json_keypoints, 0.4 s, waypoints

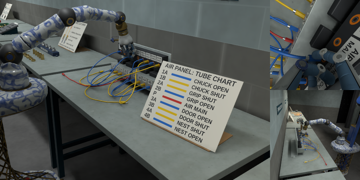R 740 -74 194, 31 0 -95, 95 0 31, 18, tips 0 28 101, 6 -2 140, -17 2 146. Base. Camera -236 -1452 609, 56 75 -36, 81 -59 2
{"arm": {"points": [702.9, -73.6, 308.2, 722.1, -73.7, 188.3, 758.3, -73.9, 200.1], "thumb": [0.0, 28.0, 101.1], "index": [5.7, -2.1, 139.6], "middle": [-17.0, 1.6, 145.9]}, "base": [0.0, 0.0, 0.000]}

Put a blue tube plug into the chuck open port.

{"arm": {"points": [705.1, -68.9, 307.2, 731.1, -68.9, 189.5, 753.7, -69.0, 196.8], "thumb": [0.0, 28.5, 101.6], "index": [-11.3, -1.2, 129.6], "middle": [3.8, -2.2, 135.9]}, "base": [0.3, 0.3, 0.000]}
